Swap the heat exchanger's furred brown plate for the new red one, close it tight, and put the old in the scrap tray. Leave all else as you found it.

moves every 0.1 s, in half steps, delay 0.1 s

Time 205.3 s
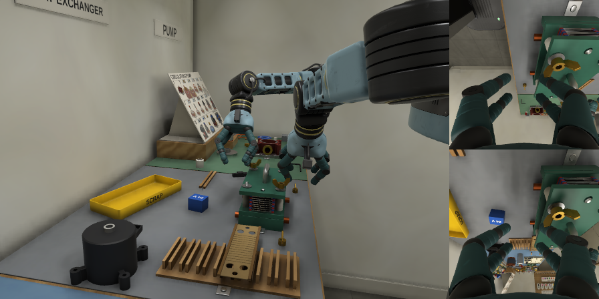C513 R508558466490587451598499479043t519471631i519531631m481529631r481472631e582507527 L548558437510587549402500521042t518530631i519472631m481472631r481528631e546493337

R520500546i500495500 L483500453t500497500
R533502539 L472502459e518494469
R542502528 L461502471t501500501
R547500515i500502500 L458502485
R543500497 L457500503t501502501
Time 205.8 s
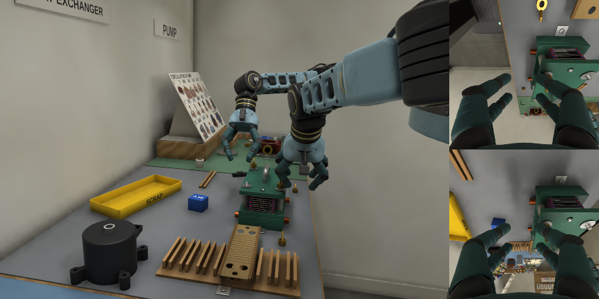C513 R513558475490587452598500479035t519471631i519523630m481529631r481472631e588506533 L543558429511586549402500521037t519525631i519472631m481472631r481528631e551492329

R539500480i500505501 L465500517t500503500
R526500466i500506501 L479498534t500504500
R513500457i500507501 L493498542
R497498452i500508501 L509498546t500505500
R484498452i500509501 L521500544t499504500
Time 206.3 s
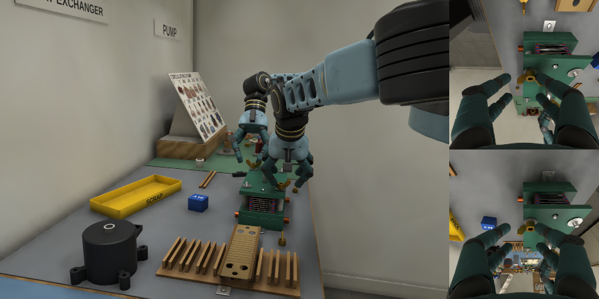C513 R519559470490587452598500479037t519471631i519525630m481529631r481472631e591507535 L537558434511587549402501521040t519528631i519472631m481472631r481528631e548493334

R470498460i500506501 L535500536
R461500471 L544500527
R457500487499502502500i500499500 L547500510
R460498503i500497500 L544500495t500498500
R469498519i500494500 L538500478t500497500
